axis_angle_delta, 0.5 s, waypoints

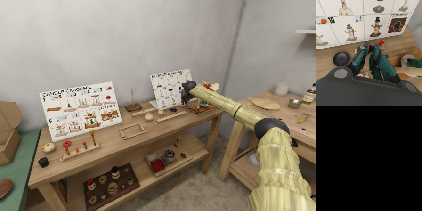R 902 -752 912, 59 -34 -73, -50 -87 0, 12. Base. Head -31 28. Camera 129 -48 1414, 76 -45 -48, -51 -86 0

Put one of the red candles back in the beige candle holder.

position: -11.0 -0.6 1.8; rotation: -0.01 0.02 1.00 11.6; gripper: 0.0
base: 0.0 0.0 0.0
head: 0.1 0.0
